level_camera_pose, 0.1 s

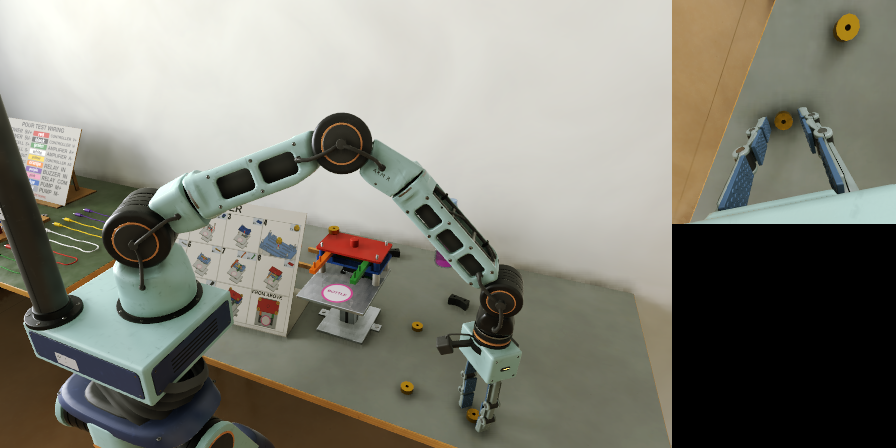R 270 715 606, -1 100 1, -30 -1 95, 46. Base. Camera 743, 0 46 89, 100 0 0
R568679401499600501470499595046 B500500500

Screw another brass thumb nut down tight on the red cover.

R568680401500600501470499595046
